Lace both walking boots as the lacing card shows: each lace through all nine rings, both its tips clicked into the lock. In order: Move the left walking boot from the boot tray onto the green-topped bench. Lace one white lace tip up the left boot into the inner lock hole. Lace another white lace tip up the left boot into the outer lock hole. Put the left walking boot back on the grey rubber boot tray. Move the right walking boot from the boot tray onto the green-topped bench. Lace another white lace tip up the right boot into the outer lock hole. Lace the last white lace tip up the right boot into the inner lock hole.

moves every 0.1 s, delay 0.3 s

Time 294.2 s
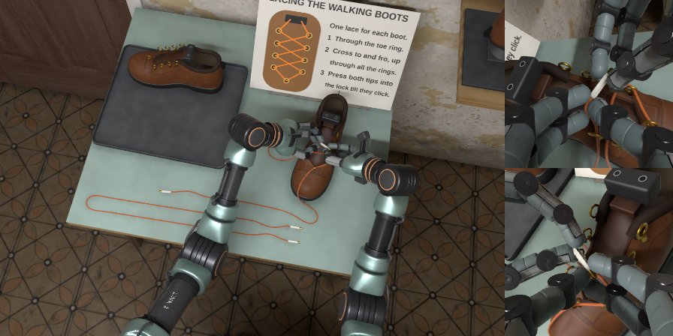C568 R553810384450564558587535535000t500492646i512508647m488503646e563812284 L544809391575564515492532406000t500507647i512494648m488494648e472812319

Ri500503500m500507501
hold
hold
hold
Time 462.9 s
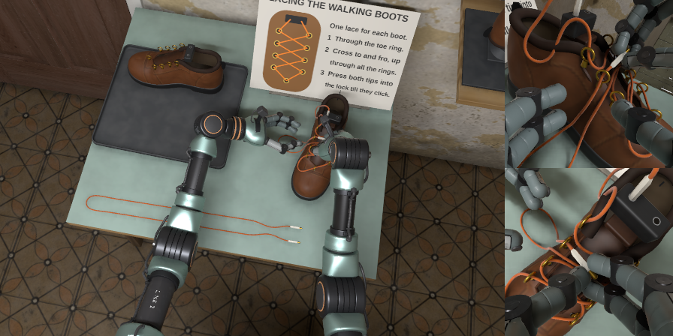C568 R552811392496586551589480542000t500493645i512507647m488501646e548796290 L532817400595532501510476403036t500527645i512474647m488474647e455811323

R502495497500500501500 L503493498505502503500
R504491496500500502500 L505488498510504505500
R506490496500500505500 L506485497514505508500
R507490497501501512500 L507481497517506509500
R508492497501501519500 L507482496517506510500
R507494498501501525500 L508481496517507510500
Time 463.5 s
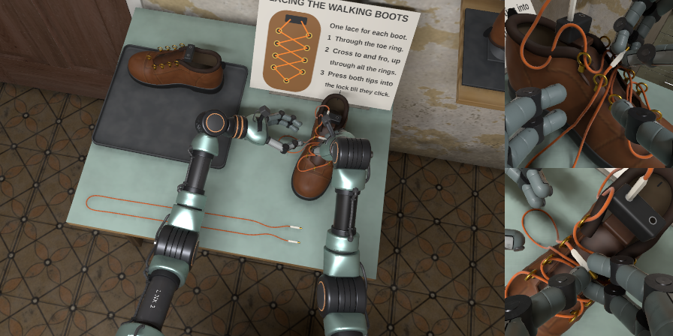C568 R553809391494586551589482542000t500493645i512507647m488502646e550795290 L533815400593537501507486401036t500527645i512474647m488474647e457808324

R506496499501501528500 L508481497517507510500
R504499499501502529500 L508481497516506509500
R503500499501502527500 L508484497515505508500
R502501499501501522500 L509489497512504507500
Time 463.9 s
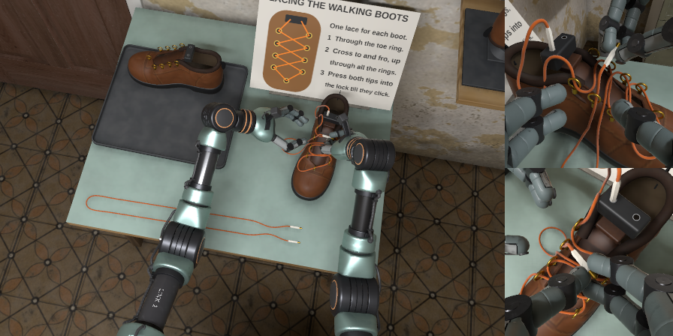C568 R555806390471580553591507540000t500493645i512507647m488502646e560796289 L536808399588548504498511401036t500527645i512474647m488474647e461804324

R501500499501500515500 L511495497508503505500
R499500498501500508500 L513501496
L514504497
R499498499 L513505497
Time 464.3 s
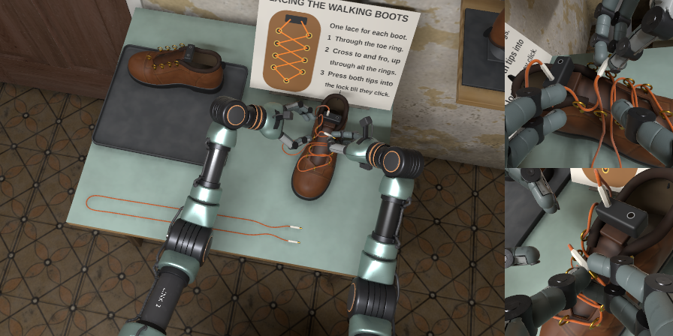C568 R555806391447564556585536539000t500493645i512507647m488502646e567800287 L540803398583555508489530405036t500527645i512474647m488474647e466801324

L511504497
L508503497
L504501498
L501500499
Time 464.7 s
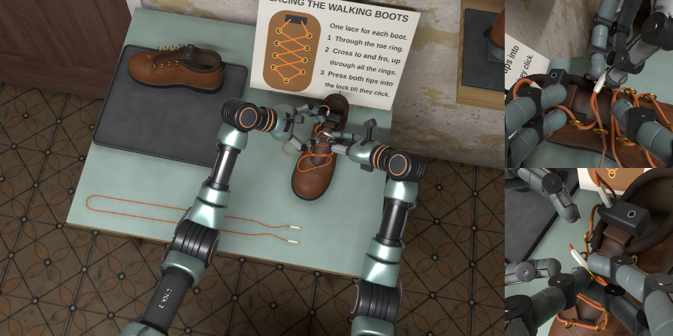C568 R555807391444561556583540539000t500493645i512507647m488502646e568801286 L545804397582556508488532406036t500527645i512474647m488474647e468800323

hold
hold
hold
hold
